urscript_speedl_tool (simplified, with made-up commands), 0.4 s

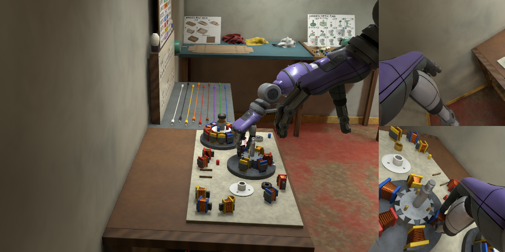R 202 619 1242, -1 100 -2, -90 -1 -43, 9, tips 15 29 125, 15 62 126, 6 45 63, -10 43 56. L 225 269 628, 0 100 0, 100 0 0, 96, tips 15 12 123, 21 -106 124, 4 -106 125, -13 -107 122. Base. Camera 684, 0 39 92, 100 -1 0

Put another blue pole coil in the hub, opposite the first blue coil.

right: speedl(in_tool([0.008, 0.014, -0.084, 0.00, 0.02, 0.06]), a=5)
right: rq_move(203)
right: set_thumb([0.000, -0.023, 0.000])
right: set_index([-0.003, 0.027, 0.000])
right: set_middle([0.000, 0.000, 0.005])
right: set_ring([0.000, -0.003, 0.010])
left: speedl(in_tool([0.000, 0.000, 0.000, 0.00, 0.00, 0.00]), a=5)
left: rq_move(0)
left: set_thumb([0.000, 0.000, 0.000])
left: set_index([0.000, 0.000, 0.000])
left: set_middle([0.000, 0.000, 0.000])
left: set_ring([0.000, 0.000, 0.000])
set_base([0.000, 0.000, 0.000])
